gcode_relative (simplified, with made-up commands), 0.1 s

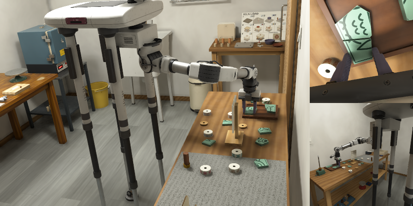R 690 242 36, 0 -1 -100, 100 5 0, 45. Base. Camera 1110 -1451 877, -47 78 -40, 87 48 -10

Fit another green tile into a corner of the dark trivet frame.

G91 G1 X0.1 Y-0.2 Z-1.3 A0.0 B0.0 C0.0 S35.1
